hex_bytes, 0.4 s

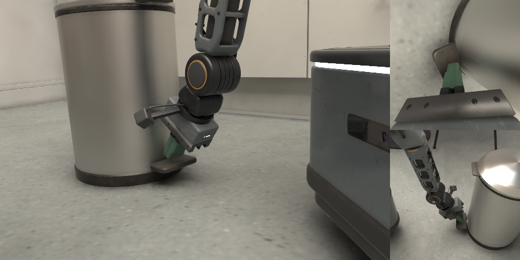R -50 192 686, -41 80 43, -57 -59 57, 0. Camera 259, -1 22 98, 100 5 0

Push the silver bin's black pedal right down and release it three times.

7FC7388F2800800800FC6
